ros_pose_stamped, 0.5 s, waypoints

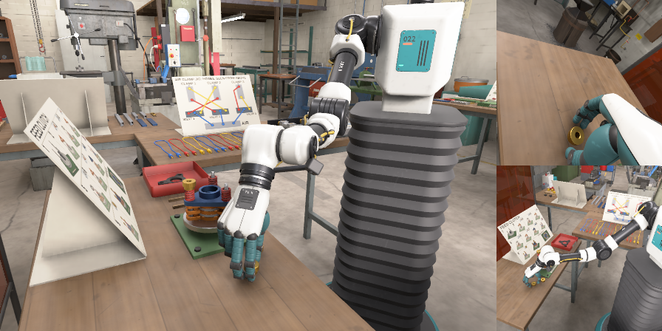R 681 -234 16, 0 0 -100, 100 6 0, 38, tips 15 21 124, 24 73 125, 6 73 125, -10 41 66, -21 39 60. Base. Camera 1135 -44 373, -87 -38 -33, -40 92 1
pose: {position: {x: 0.6812, y: -0.2345, z: 0.0164}, orientation: {x: -0.687, y: -0.726, z: 0.000, w: 0.002}}
gripper: {position: 0.0375}
thumb: {thumb_x: 0.0147, thumb_y: 0.0207, thumb_z: 0.1243}
index: {index_x: 0.0241, index_y: 0.0734, index_z: 0.1253}
middle: {middle_x: 0.0062, middle_y: 0.0730, middle_z: 0.1250}
ring: {ring_x: -0.0098, ring_y: 0.0405, ring_z: 0.0658}
little: {little_x: -0.0210, little_y: 0.0391, little_z: 0.0596}
base: {forward: 0.0000, left: 0.0000, turn_left: 0.000}

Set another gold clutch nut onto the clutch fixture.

pose: {position: {x: 0.6809, y: -0.2340, z: 0.0167}, orientation: {x: -0.687, y: -0.726, z: 0.000, w: 0.001}}
gripper: {position: 0.0239}
thumb: {thumb_x: 0.0148, thumb_y: 0.0279, thumb_z: 0.1243}
index: {index_x: 0.0241, index_y: 0.0649, index_z: 0.1254}
middle: {middle_x: 0.0062, middle_y: 0.0645, middle_z: 0.1251}
ring: {ring_x: -0.0099, ring_y: 0.0405, ring_z: 0.0659}
little: {little_x: -0.0207, little_y: 0.0391, little_z: 0.0597}
base: {forward: -0.0001, left: 0.0000, turn_left: -0.001}
